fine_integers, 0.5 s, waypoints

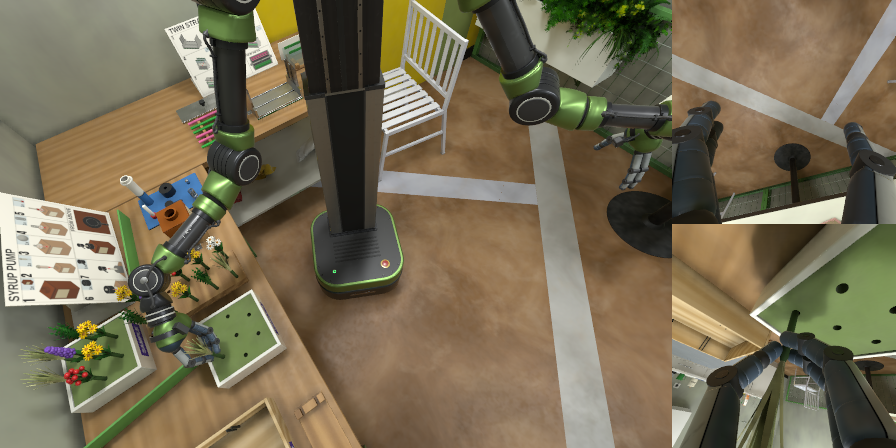R 597 -449 134, 38 44 -81, -92 26 -28, 0, tips 0 -10 146, 12 4 146, -12 10 148. L 253 740 191, 0 0 -100, -100 0 0, 126, tips 0 75 145, 12 -74 147, -12 -74 147. Base. Camera 751 -83 942, -51 0 -86, 13 99 -8
59674,-44949,13399,-16104,19487,1431,30,0,-1036,14562,1152,435,14617,-1151,972,14778,25332,74011,19053,22200,-22193,0,12610,0,7519,14543,1152,-7409,14653,-1152,-7409,14653,0,0,0

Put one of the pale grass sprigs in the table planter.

59738,-44984,11999,-16107,19495,1415,0,0,-776,14430,1152,427,14620,-1151,370,14564,25328,74020,19048,22208,-22202,3,12610,0,7520,14542,1152,-7410,14652,-1152,-7410,14652,-1,2,-1
